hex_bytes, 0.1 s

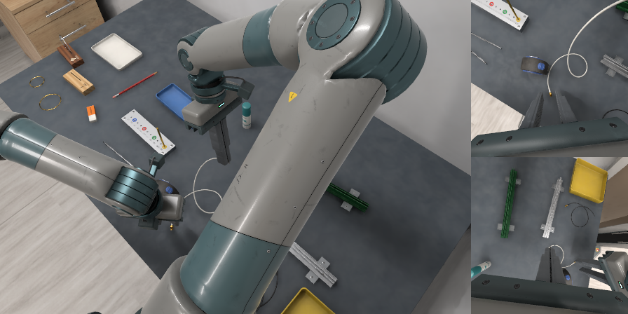R -52 678 414, 10 95 -29, -61 -17 -77, 1. L -196 795 310, 1 98 18, 100 0 -9, 32. Camera 848, -3 85 52, 100 4 0

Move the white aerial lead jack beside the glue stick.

800800800800800800FEF7F780888D7F97FF824C00
